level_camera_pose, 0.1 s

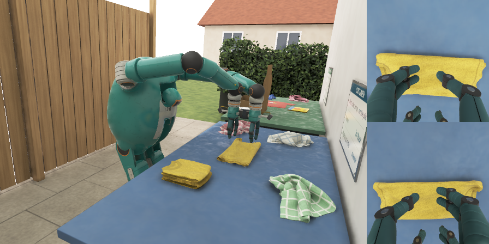R 264 382 1223, 0 100 0, 45 0 89, 34, tips 0 -26 145, 12 25 147, -12 25 147. L 363 384 1180, 3 100 1, -45 2 -89, 33, tips 0 26 145, 12 -24 146, -12 -25 146. Base. Camera 1290, 1 26 97, 100 -4 0
R566596556500600500545500589034t500500500i500500500m500500500 L591596545503600501455502411033t500500500i500500500m500500500 B500500500

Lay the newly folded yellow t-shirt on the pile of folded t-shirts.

R566597556502600501545499589037t500497500i500503500m500503500 L591597545503600501455502410038t500504500i500496500m500496500
